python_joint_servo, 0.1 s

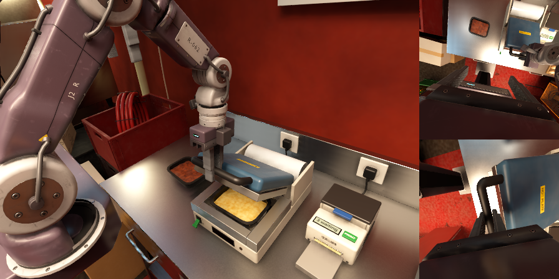R joints 0 34 105 -1 49 -93, 403 -194 290, -14 -1 -99, 99 6 -14, 20. L joints -32 13 65 0 103 32, 345 10 593, 0 0 -100, 0 -100 0, 110. Torso joints 909. Camera 81 -570 698, 56 65 -52, 71 -70 -11
right.servo_j([0.006, 0.587, 1.833, -0.020, 0.859, -1.623])
right.gripper.move(0.020)
left.servo_j([-0.559, 0.224, 1.126, 0.000, 1.793, 0.559])
left.gripper.move(0.110)
torso.move(0.909)

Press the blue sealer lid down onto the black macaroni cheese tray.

right.servo_j([0.010, 0.721, 1.858, -0.026, 0.815, -1.612])
right.gripper.move(0.000)
left.servo_j([-0.560, 0.223, 1.126, -0.001, 1.793, 0.560])
